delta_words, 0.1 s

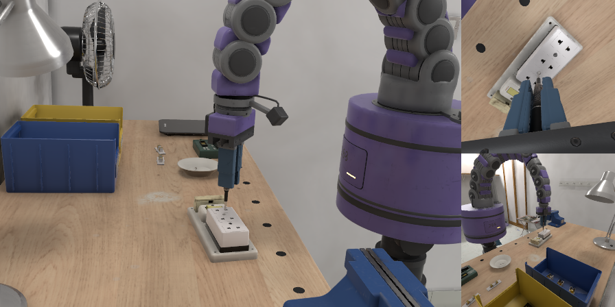R 16 320 886, 0 100 0, -39 0 -92, 14. Base. Camera 443, 2 29 96, 100 -6 0

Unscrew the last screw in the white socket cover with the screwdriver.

R left 1 down 1 near 1 cw 29 close 9 B500500500
